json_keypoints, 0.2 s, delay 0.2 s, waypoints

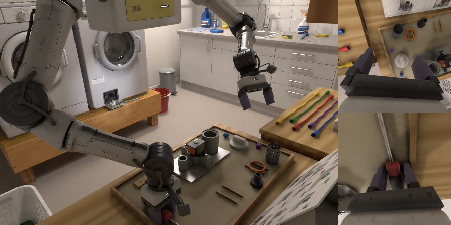R 381 -261 27, 0 0 -100, 0 -100 0, 43. L 388 231 192, 54 -25 -80, -42 -91 0, 94. Base. Camera 761 -579 570, -65 62 -43, 70 71 -4
{"right": {"points": [380.5, -261.0, 147.3, 380.6, -229.8, 27.3, 380.4, -292.5, 27.4]}, "left": {"points": [322.4, 260.6, 288.4, 363.7, 178.8, 192.3, 411.6, 282.3, 192.4]}, "base": [0.0, 0.0, 0.000]}

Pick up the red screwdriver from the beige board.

{"right": {"points": [387.7, -254.1, 167.3, 387.4, -244.0, 47.3, 387.6, -264.0, 47.3]}, "left": {"points": [327.3, 255.6, 292.4, 373.6, 187.5, 197.6, 409.0, 252.5, 197.1]}, "base": [0.0, 0.1, 0.000]}
